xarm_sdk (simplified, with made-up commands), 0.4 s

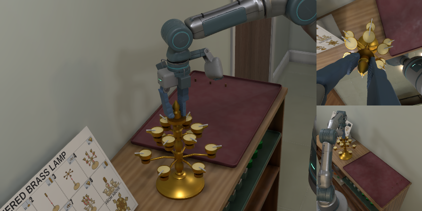R 624 239 1126, 0 0 -100, -85 -53 0, 26. Base. Camera 515 1593 1961, 11 -85 -51, -99 -9 -6
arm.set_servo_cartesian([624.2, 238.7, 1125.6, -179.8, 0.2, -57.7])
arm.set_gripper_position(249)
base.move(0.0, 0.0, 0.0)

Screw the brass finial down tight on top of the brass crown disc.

arm.set_servo_cartesian([622.8, 245.8, 1125.2, -179.8, 0.1, -89.0])
arm.set_gripper_position(4)
base.move(0.0, 0.2, 0.0)
